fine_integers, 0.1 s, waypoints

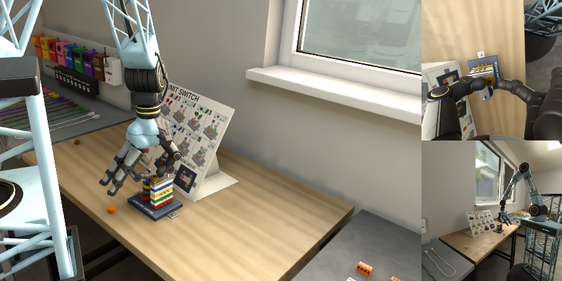R 226 -372 119, -6 -1 -100, -17 99 0, 21, tips 0 -23 158, 30 122 159, 0 21 160, -30 122 160. Camera -610 -166 636, 83 -37 -43, -39 -92 3
22577,-37210,11898,2555,-30733,92,2145,0,-2346,15783,3034,12162,15941,0,2129,15988,-3034,12195,15951

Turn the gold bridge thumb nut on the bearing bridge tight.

22366,-37395,11908,11383,-29107,28,1244,0,-1841,15783,3034,12511,15731,0,1627,15987,-3034,12504,15717
